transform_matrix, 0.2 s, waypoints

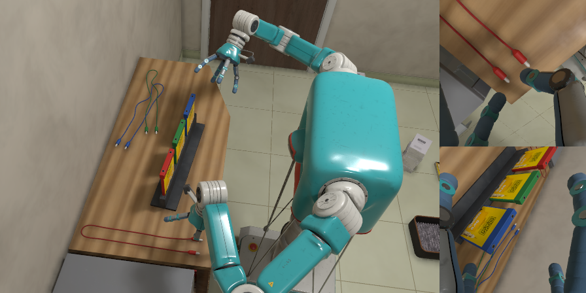R 435 -187 279, 30 70 -64, 92 -4 39, 126, tips 0 -73 123, 72 0 123, 0 72 123, -72 0 123. L 391 274 98, 16 -1 -99, 4 -100 1, 25, tips 0 19 123, 97 0 108, 0 -19 123, -96 0 108. Base. Camera 286 829 1196, 7 -62 -78, -98 -19 6
right matrix: -0.249 0.920 0.302 0.435 0.711 -0.038 0.702 -0.187 0.658 0.389 -0.645 0.279; gripper: 0.126; thumb: 0.000 -0.073 0.123; index: 0.072 0.000 0.123; middle: 0.000 0.072 0.123; ring: -0.072 0.000 0.123
left matrix: 0.986 0.043 0.160 0.391 0.045 -0.999 -0.006 0.274 0.159 0.013 -0.987 0.098; gripper: 0.025; thumb: 0.000 0.019 0.123; index: 0.097 0.000 0.108; middle: 0.000 -0.019 0.123; ring: -0.096 0.000 0.108
base: 0.000 0.000 0.000

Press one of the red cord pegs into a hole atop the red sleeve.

right matrix: -0.250 0.920 0.302 0.435 0.711 -0.038 0.702 -0.187 0.657 0.390 -0.645 0.279
left matrix: 0.992 0.044 0.116 0.393 0.046 -0.999 -0.011 0.272 0.116 0.016 -0.993 0.087
